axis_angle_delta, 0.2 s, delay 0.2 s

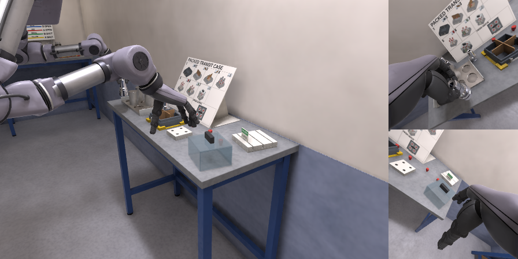R 283 -312 196, 0 0 -100, 100 0 0, 96, tips 15 -12 123, 26 105 124, 5 106 125, -16 106 122, -40 102 103. L 389 393 179, 1 0 -100, -100 0 -1, 21, tips 14 -30 124, 22 -66 125, 5 -66 125, -12 -43 56, -28 -40 50. Base. Camera -67 -967 501, 50 77 -40, 83 -55 -1

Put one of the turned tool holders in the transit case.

right position: 0.0 0.0 0.0; rotation: 1.00 0.09 0.01 0.1
left position: -1.9 -7.7 -0.4; rotation: -0.55 0.83 0.06 0.5; gripper: 0.6; thumb: 0.5 -3.4 -1.5; index: -0.2 1.9 -0.7; middle: 0.0 1.9 -0.8; ring: 0.0 0.0 0.0; little: 0.0 0.0 0.0
base: 0.0 0.0 0.0
